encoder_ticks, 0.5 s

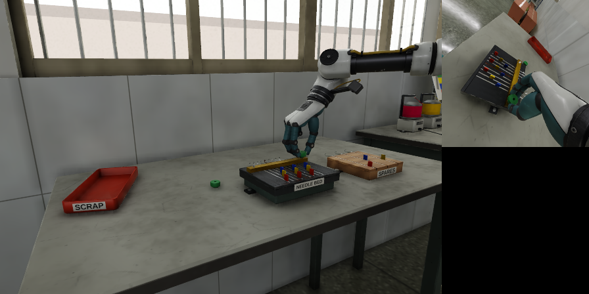R joints 2 51 88 80 -67 -55, 407 -444 76, 0 -1 -100, 67 74 0, 18, tips 14 30 124, 23 63 125, 6 63 125, -10 42 56, -22 42 51. Torso joints 435. Base. Camera 247 289 267, 48 -85 -23, -87 -48 -4
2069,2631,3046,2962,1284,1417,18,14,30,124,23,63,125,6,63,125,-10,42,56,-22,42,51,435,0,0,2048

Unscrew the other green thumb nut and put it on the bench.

2381,2475,2728,2810,812,812,5,15,33,123,23,62,124,6,61,124,-11,42,56,-22,42,51,435,0,0,2048
